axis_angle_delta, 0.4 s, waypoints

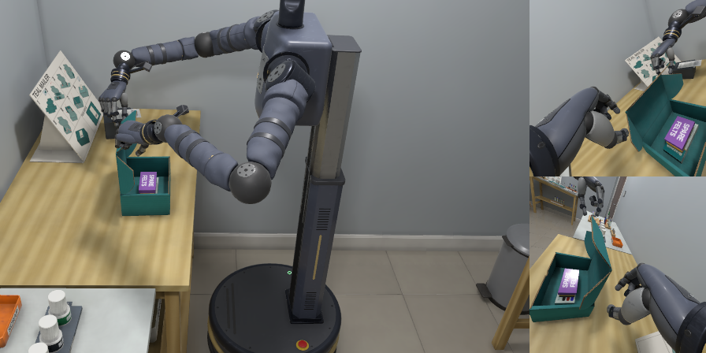R 575 -155 998, -14 32 -94, 41 88 24, 19, tips 15 23 124, 15 70 126, 6 43 74, -10 40 66, -21 39 59. L 499 142 1070, 20 -38 -90, -82 44 -37, 20, tips 15 -22 124, 15 -71 125, 6 -44 74, -10 -40 66, -22 -39 60. Base. Camera 287 1528 1880, -11 -83 -54, -99 8 7

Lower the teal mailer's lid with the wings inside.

right position: 0.0 0.0 0.0; gripper: 1.9; thumb: 0.0 0.0 0.0; index: 0.0 0.0 0.0; middle: 0.0 0.0 0.1; ring: 0.0 0.0 0.0; little: 0.0 0.0 0.0
left position: 5.5 1.3 -3.5; rotation: 0.14 0.22 -0.97 28.0; gripper: 2.0; thumb: 0.0 0.0 0.0; index: 0.0 0.0 0.0; middle: 0.0 0.0 0.0; ring: 0.0 0.0 0.0; little: 0.1 -0.1 -0.1
base: 0.0 0.0 0.0
